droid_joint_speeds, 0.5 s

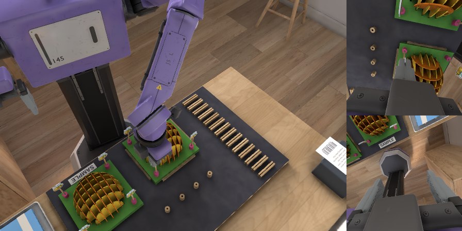R joints 153 59 61 127 91 116 -157, 339 -199 302, 0 0 -100, 0 -100 0, 94. L joints 132 13 41 94 -25 -69 -9, 513 78 133, 1 -1 -100, -97 -23 -1, 1. Torso joints 762. Base. Camera 847 -24 847, -51 24 -82, 44 90 -1

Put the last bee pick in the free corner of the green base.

[0.00, 0.00, 0.00, 0.00, 0.00, 0.00, 0.00, 0.00, -0.01, -0.01, -0.01, 0.00, -0.01, 0.02, 0.00, 1.00, 0.000, 0.000, 0.000, 0.000]
